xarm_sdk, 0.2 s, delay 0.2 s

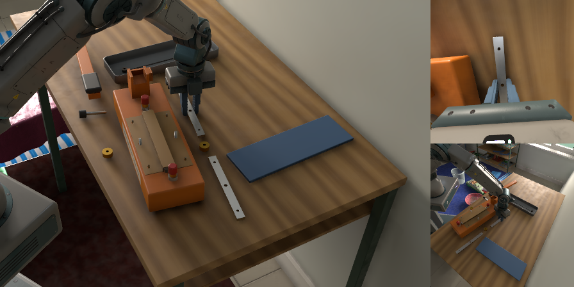R 602 -165 13, 0 0 -100, 76 -65 0, 17. Base. Camera -327 -757 909, 64 36 -68, 52 -86 4
arm.set_servo_cartesian([602.0, -164.7, 12.8, -179.9, -0.3, 49.7])
arm.set_gripper_position(135)
base.move(0.0, 0.0, 0.0)

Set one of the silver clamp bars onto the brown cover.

arm.set_servo_cartesian([602.1, -164.8, 24.7, -179.9, -0.2, 49.7])
arm.set_gripper_position(1)
